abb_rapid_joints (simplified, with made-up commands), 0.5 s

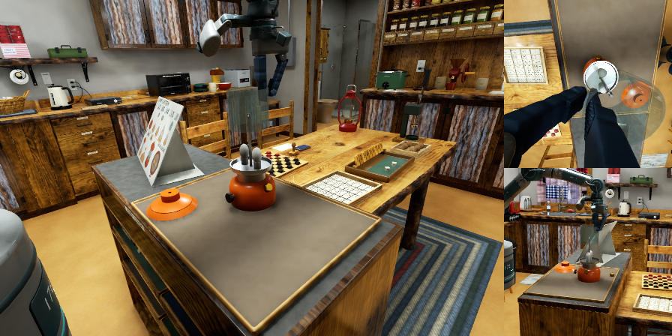R joints -5 43 64 0 73 -67, 707 65 306, 0 0 -100, -95 30 0, 5. Torso joints 289. Camera 251 -470 388, 56 74 -37, 79 -61 -5
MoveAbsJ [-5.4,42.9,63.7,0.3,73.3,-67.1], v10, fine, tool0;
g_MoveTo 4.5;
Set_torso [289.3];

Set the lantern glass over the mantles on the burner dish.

MoveAbsJ [-5.4,47.1,70.1,0.4,62.8,-67.3], v200, fine, tool0;
g_MoveTo 0.0;
